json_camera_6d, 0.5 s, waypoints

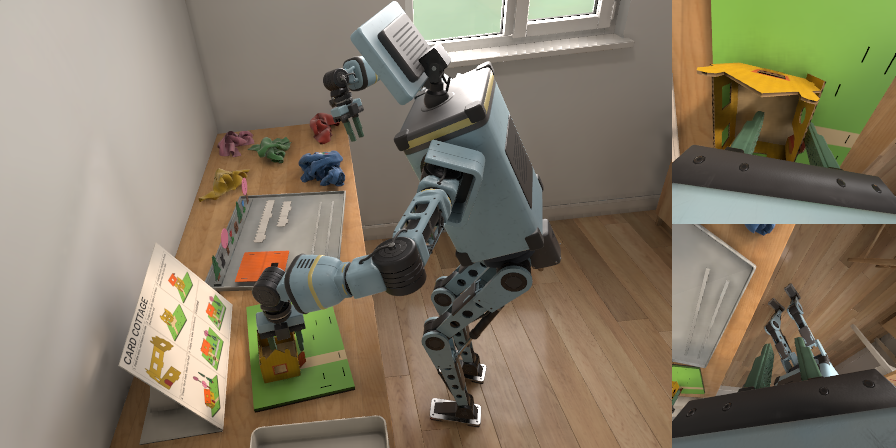R 75 -315 1843, 36 88 30, 70 -47 54, 30. L -121 314 1303, 14 82 56, 97 -22 8, 55. Base. Camera 1036, -10 -82 -57
{"right": {"position": [0.075, -0.315, 1.843], "rotation": [-0.619, -0.013, 0.786, 0.699, -0.466, 0.543], "gripper": 0.030}, "left": {"position": [-0.121, 0.314, 1.303], "rotation": [-0.188, -0.533, 0.825, 0.972, -0.219, 0.080], "gripper": 0.055}, "base": [0.000, 0.000, 0.000]}

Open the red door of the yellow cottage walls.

{"right": {"position": [0.075, -0.315, 1.843], "rotation": [-0.619, -0.013, 0.785, 0.699, -0.466, 0.543], "gripper": 0.030}, "left": {"position": [-0.120, 0.336, 1.298], "rotation": [-0.147, -0.454, 0.879, 0.983, -0.168, 0.077], "gripper": 0.055}, "base": [0.000, 0.000, 0.000]}
